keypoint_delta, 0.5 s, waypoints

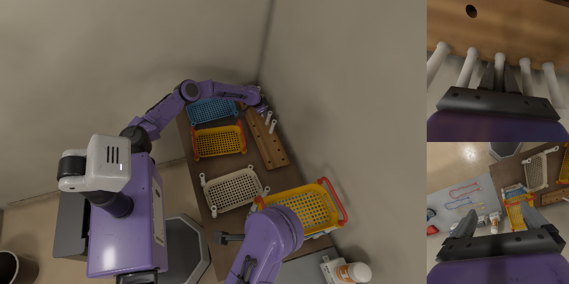R 88 653 72, 0 100 0, -15 0 99, 94. L 255 1160 807, 48 87 14, -28 0 96, 21. Base. Camera 2051, -2 88 47, 100 2 0

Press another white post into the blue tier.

R500500500 L475452502511500468495500507 B500500500
